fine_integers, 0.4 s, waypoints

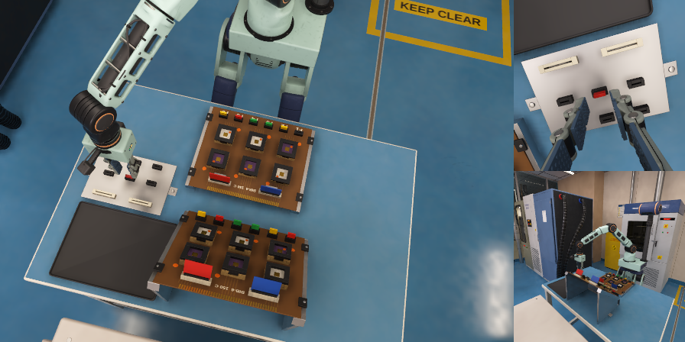R 566 -261 921, 0 1 -100, 0 -100 -1, 33. Base. Camera 925 98 1918, -40 -2 -91, -22 97 7
56635,-26075,92094,-31358,-22,19,3300,0,0,0

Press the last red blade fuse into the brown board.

56848,-26133,91643,-31440,-14,-151,3300,10,-22,0
